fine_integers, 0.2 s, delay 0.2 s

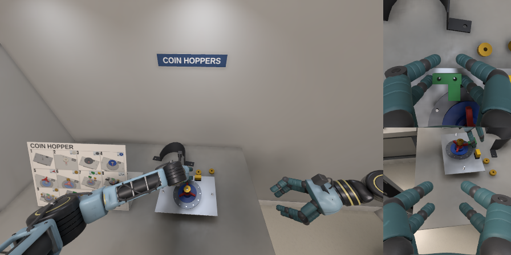R 286 -302 227, 20 76 -62, 97 -26 0, 38, tips 19 -27 131, 19 27 131, -19 27 131, -19 -27 131. L 513 -3 72, 53 -10 -84, -16 -99 1, 20, tips 19 20 129, 19 -16 128, -19 -28 131, -19 28 131. Base. Camera 138 -11 663, 77 -8 -63, -11 -99 0
28639,-30228,22690,-19293,-14780,-9321,3752,1857,-2685,13072,1857,2687,13106,-1857,2689,13081,-1857,-2741,13057,51299,-253,7244,29556,-2393,8574,1979,1901,1961,12938,1857,-1638,12828,-1857,-2774,13101,-1857,2763,13109,0,0,0

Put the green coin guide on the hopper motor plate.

28624,-30191,22703,-19295,-14785,-9319,3749,1857,-2642,13100,1857,2734,13107,-1857,2756,13060,-1857,-2772,13047,51304,-235,6686,29549,-2402,8572,1952,1905,1951,12934,1857,-1616,12796,-1857,-1532,12809,-1857,1511,12815,7,16,3
